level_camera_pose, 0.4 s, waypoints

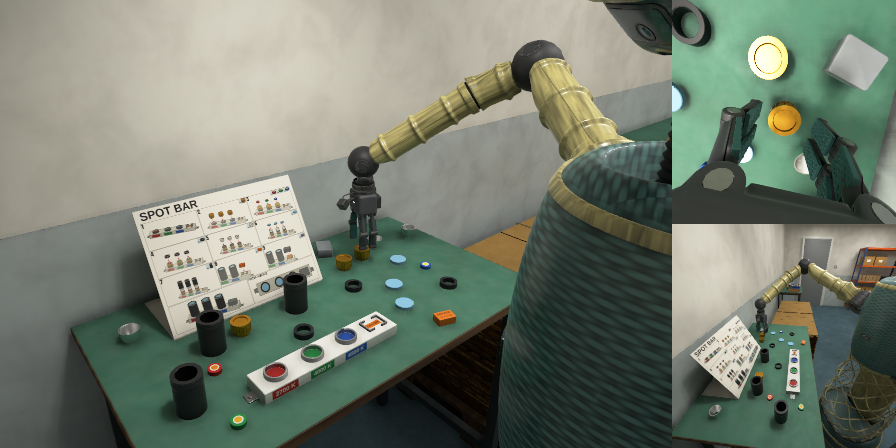R 76 630 1302, 1 100 1, -31 -1 95, 65. Base. Camera 1496, 0 41 91, 100 0 0
R519658575501600501469499595065 B500500500

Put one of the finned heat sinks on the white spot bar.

R518665576501600501469499595065
